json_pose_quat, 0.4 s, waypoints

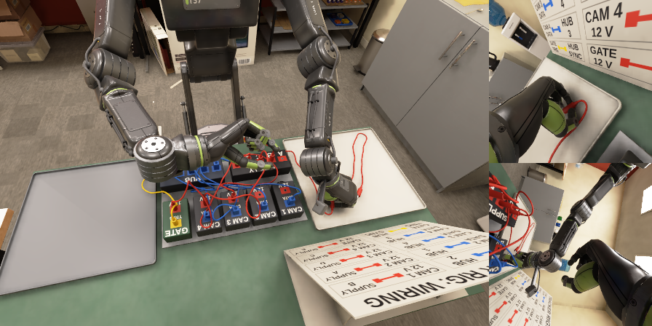R 588 53 242, 44 84 -31, -83 51 22, 13, tips 15 27 124, 15 67 125, 6 43 74, -10 41 66, -22 39 59. L 630 269 1, -8 4 -100, -39 -92 -1, 2, tips 17 -32 106, 19 -55 108, 6 -44 67, -9 -40 59, -21 -40 54. Base. Camera 849 -76 625, -54 15 -82, 20 98 5
{"right": {"position": [0.588, 0.053, 0.242], "rotation": [0.464, -0.337, 0.735, 0.362], "gripper": 0.013, "thumb": [0.015, 0.027, 0.124], "index": [0.015, 0.067, 0.125], "middle": [0.006, 0.043, 0.074], "ring": [-0.010, 0.041, 0.066], "little": [-0.022, 0.039, 0.059]}, "left": {"position": [0.630, 0.269, 0.001], "rotation": [0.012, -0.979, 0.197, 0.042], "gripper": 0.002, "thumb": [0.017, -0.032, 0.106], "index": [0.019, -0.055, 0.108], "middle": [0.006, -0.044, 0.067], "ring": [-0.009, -0.040, 0.059], "little": [-0.021, -0.040, 0.054]}, "base": [0.000, 0.000, 0.000]}

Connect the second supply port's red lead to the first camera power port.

{"right": {"middle": [0.006, 0.043, 0.075], "little": [-0.021, 0.039, 0.059]}, "left": {"position": [0.631, 0.270, 0.004], "rotation": [0.012, -0.977, 0.208, 0.043], "gripper": 0.000, "thumb": [0.017, -0.033, 0.105], "index": [0.020, -0.049, 0.105], "middle": [0.006, -0.044, 0.063], "ring": [-0.009, -0.041, 0.057], "little": [-0.021, -0.041, 0.051]}, "base": [0.000, 0.001, 0.000]}
